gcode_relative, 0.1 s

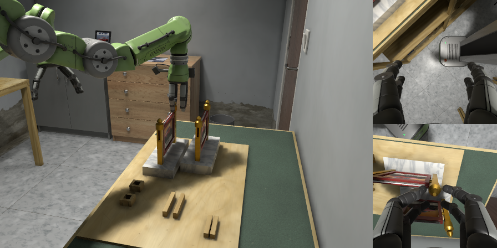R 647 -114 181, -1 0 -100, 65 76 0, 31, tips 18 -24 147, 18 24 147, -18 20 146, -18 -19 146. L 306 128 222, -1 -30 -95, -100 2 0, 126, tips 18 74 147, 18 -74 147, -18 -74 147, -18 74 147. Base. Camera 58 -990 549, 54 75 -38, 82 -58 1

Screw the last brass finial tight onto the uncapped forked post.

T1 G91 G1 X1.3 Y3.6 Z-0.1 A0.0 B0.0 C11.2 S30.5
T1 M100 (ring) 0.0 -0.9 0.4
